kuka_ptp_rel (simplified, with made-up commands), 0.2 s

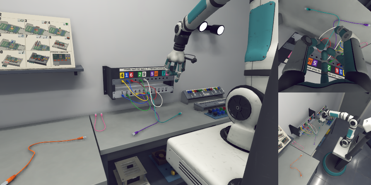R joints 11 0 110 1 52 -75, 560 -92 1178, 30 -4 -95, 43 90 9, 9, tips 0 -13 135, 51 -17 154, 7 10 135, -7 10 135, -39 -13 152. Torso joints 703. Base. Camera -144 447 1308, 87 -40 -27, -41 -91 2

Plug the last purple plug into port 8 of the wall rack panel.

PTP_REL {A1 -1.36, A2 -2.98, A3 4.53, A4 0.28, A5 -1.30, A6 14.55}
GRIP(21.5)
SET_thumb({thumb_x 0.0, thumb_y -4.2, thumb_z -1.2})
SET_middle({middle_x 1.4, middle_y 1.8, middle_z -3.8})
SET_ring({ring_x -1.3, ring_y 2.5, ring_z -4.1})
